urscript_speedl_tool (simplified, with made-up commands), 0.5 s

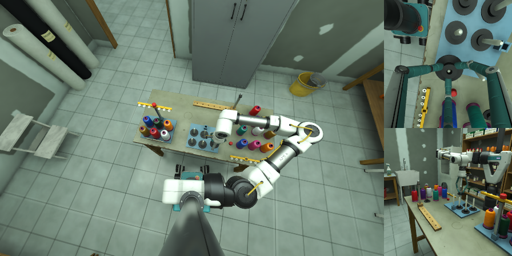R 156 919 237, 0 100 -1, 45 0 89, 26, tips 0 -17 198, 18 11 199, -17 11 198. Base. Camera 1034, 0 93 36, 100 0 0

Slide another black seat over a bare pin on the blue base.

speedl(in_tool([0.000, 0.000, 0.133, 0.00, 0.00, 0.00]), a=5)
rq_move(239)
set_thumb([0.000, -0.020, 0.007])
set_index([0.025, 0.015, 0.012])
set_middle([-0.025, 0.013, 0.011])
set_base([0.000, 0.000, 0.000])
